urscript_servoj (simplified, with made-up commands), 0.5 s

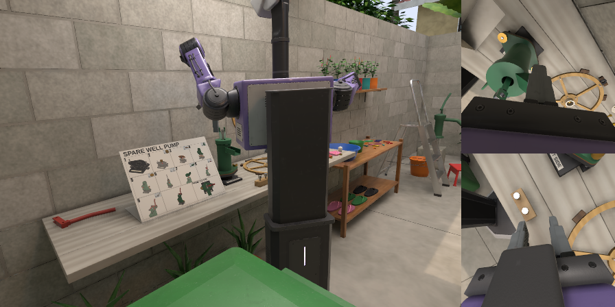R joints 107 46 54 122 -57 -46 -32, 381 -57 959, -10 49 -87, 98 21 0, 36. L joints 144 15 19 96 -10 -66 -68, 526 202 1073, -1 1 -100, 93 -36 -1, 0. Torso joints 821. Base. Camera -929 364 1282, 96 -16 -23, -17 -98 -5
right: servoj([1.8755, 0.7985, 0.9481, 2.1268, -0.9938, -0.8094, -0.5521])
right: rq_move(156)
left: servoj([2.5174, 0.2567, 0.3385, 1.6828, -0.1820, -1.1465, -1.1849])
left: rq_move(255)
set_torso([0.821])
set_base([0.000, 0.000, 0.0000])

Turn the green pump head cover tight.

right: servoj([1.8745, 0.7996, 0.9486, 2.1263, -0.9924, -0.8099, -0.5542])
left: servoj([2.4776, 0.1552, 0.4086, 1.6305, -0.1347, -1.1480, -1.1147])
set_base([0.000, 0.000, -0.0004])
